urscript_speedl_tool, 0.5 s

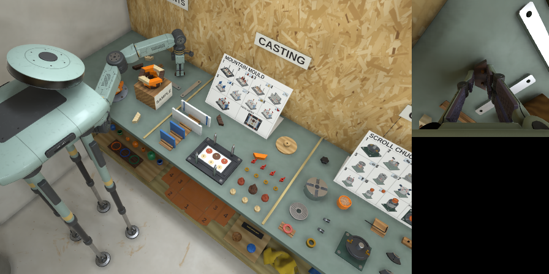R -98 1282 1437, 0 100 0, 17 0 -99, 23. Base. Camera 1318, 4 81 59, 100 -5 0

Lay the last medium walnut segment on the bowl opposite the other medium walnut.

speedl(in_tool([-0.130, -0.011, -0.182, -0.01, -0.01, -0.78]), a=5)
rq_move(227)
set_base([0.000, 0.000, 0.000])
